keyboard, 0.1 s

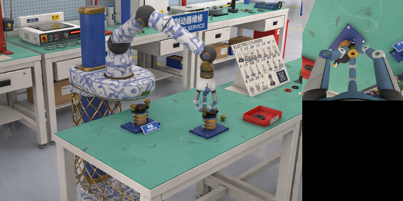R 248 721 1829, -1 100 0, -83 -1 56, 22, tips 0 -19 146, 17 10 147, -16 9 146. Base. Camera 848, 0 35 94, 100 -1 0

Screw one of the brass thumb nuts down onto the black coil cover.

> f1 e12 x15 index -1 -1 0
